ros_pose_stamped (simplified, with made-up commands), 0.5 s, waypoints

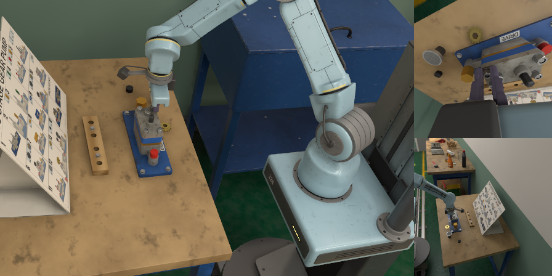R 480 -258 101, -1 1 -100, 12 99 1, 12. Camera 821 788 1071, -32 -65 -69, -94 28 17
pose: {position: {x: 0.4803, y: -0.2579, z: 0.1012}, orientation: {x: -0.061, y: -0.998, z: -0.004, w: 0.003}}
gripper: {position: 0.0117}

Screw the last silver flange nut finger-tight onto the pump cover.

pose: {position: {x: 0.4811, y: -0.2588, z: 0.1022}, orientation: {x: -0.127, y: -0.992, z: -0.007, w: 0.003}}
gripper: {position: 0.0267}
